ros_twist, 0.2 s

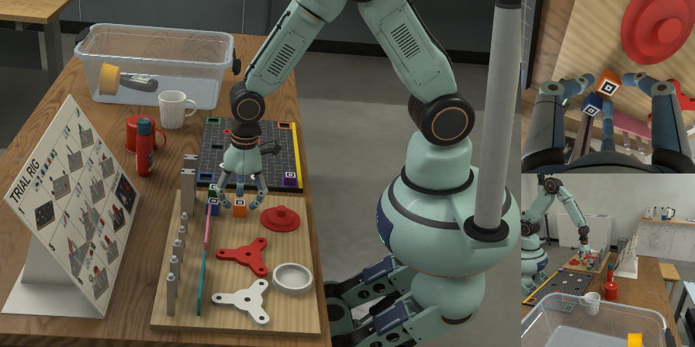R 394 39 57, 0 0 -100, -4 100 0, 48, tips 0 -31 147, 28 16 147, -28 16 147. Base. Camera 416 1236 862, -5 -85 -52, -100 0 8

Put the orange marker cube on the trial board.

twist: {linear: {x: -0.001, y: -0.002, z: -0.033}, angular: {x: 0.00, y: 0.00, z: 0.00}}
gripper: {position: 0.047}
thumb: {thumb_x: 0.000, thumb_y: 0.000, thumb_z: 0.000}
index: {index_x: 0.000, index_y: 0.000, index_z: 0.000}
middle: {middle_x: 0.000, middle_y: 0.000, middle_z: 0.000}
cmd_vel: {linear: {x: 0.000, y: 0.000}, angular: {z: 0.00}}
